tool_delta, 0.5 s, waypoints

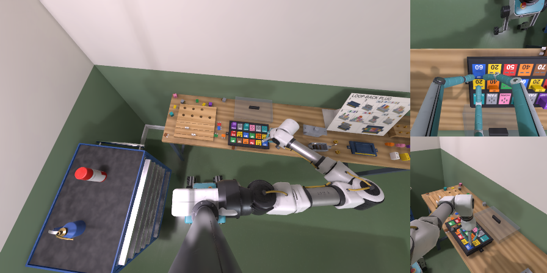R 430 1008 365, 1 99 14, -80 -7 59, 24, tips 0 -18 200, 16 10 199, -16 9 199. Base. Camera 1084, -1 93 36, 100 1 0

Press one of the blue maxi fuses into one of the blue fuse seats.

R502499510501500500476t500521493i475485490m524486490 B500500500
